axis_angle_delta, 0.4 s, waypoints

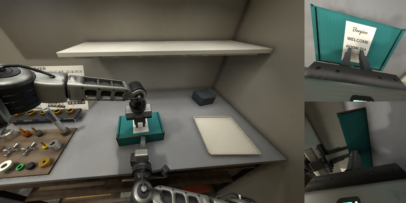R 394 -7 856, 98 -8 -20, -21 0 -98, 0. L 464 1 882, 8 0 -100, 0 -100 0, 24. Base. Head -8 38. Camera 125 -12 1292, 78 -11 -62, -14 -99 0

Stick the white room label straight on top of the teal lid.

right position: 0.1 0.0 0.0
left position: -3.0 0.0 -0.4; rotation: -0.15 0.96 0.23 0.8
base: 0.0 0.0 0.0
